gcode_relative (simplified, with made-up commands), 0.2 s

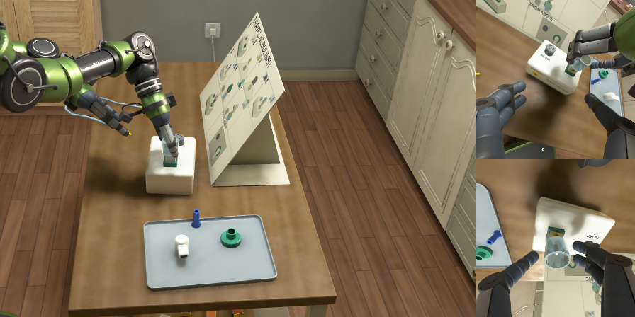R 585 -129 133, 29 -4 -96, 29 95 5, 52, tips 0 -35 145, 12 34 146, -12 34 146. L 506 -24 152, 56 -43 -71, -27 -90 34, 90, tips 0 54 146, 12 -53 146, -12 -53 146. Base. Camera -55 -1148 980, 52 62 -59, 79 -61 6

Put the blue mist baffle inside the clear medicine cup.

T1 G91 G1 X-2.8 Y-18.8 Z24.3 A-1.1 B2.3 C5.7 S52.2
T2 G91 G1 X0.0 Y0.0 Z0.0 A0.0 B0.0 C0.0 S89.9
